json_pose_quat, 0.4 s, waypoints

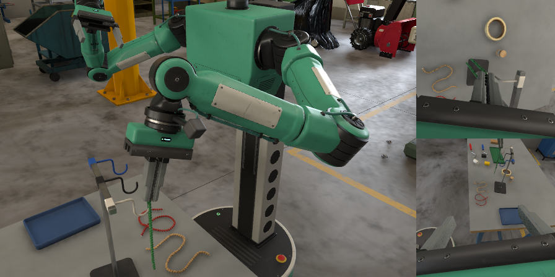R 472 -157 1282, 22 82 -53, 96 -8 28, 110. L 695 411 1143, 35 9 -93, 90 -30 31, 4. Camera 967 862 1530, -59 -65 -47, -74 67 1
{"right": {"position": [0.472, -0.157, 1.282], "rotation": [0.227, -0.595, -0.640, -0.429], "gripper": 0.110}, "left": {"position": [0.695, 0.411, 1.143], "rotation": [0.071, 0.788, 0.588, 0.167], "gripper": 0.004}}

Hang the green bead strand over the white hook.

{"right": {"rotation": [0.227, -0.595, -0.640, -0.430]}, "left": {"position": [0.708, 0.425, 1.133], "rotation": [0.073, 0.788, 0.588, 0.166], "gripper": 0.000}}
